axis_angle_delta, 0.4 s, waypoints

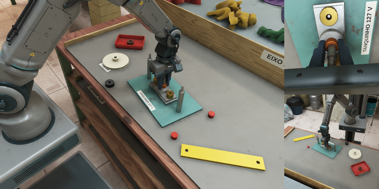R 539 -175 73, 1 0 -100, -96 28 -1, 23. Base. Camera 15 -579 661, 50 51 -70, 71 -70 0

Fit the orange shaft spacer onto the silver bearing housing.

position: 0.0 0.0 -0.2; gripper: 3.8
base: 0.0 0.0 0.0
